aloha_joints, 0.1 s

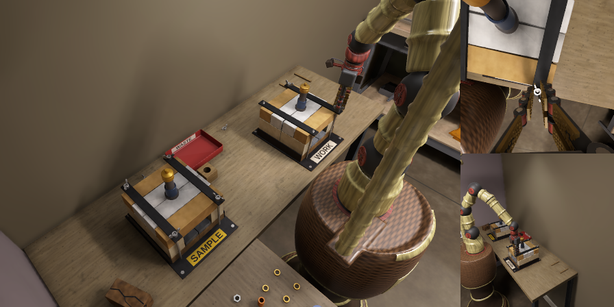R joints 45 -6 34 112 1 40 115, 330 -289 181, 1 1 -100, 33 -94 -1, 13. Torso joints 276. Base. Camera -110 685 981, 50 -45 -74, -67 -74 0
[0.778, -0.111, 0.592, 1.956, 0.019, 0.703, 2.014, 0.10, 0.276, 0.000, 0.000, 0.000]

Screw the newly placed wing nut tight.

[0.778, -0.112, 0.589, 1.958, 0.016, 0.700, 2.565, 0.31, 0.276, 0.000, 0.000, 0.000]
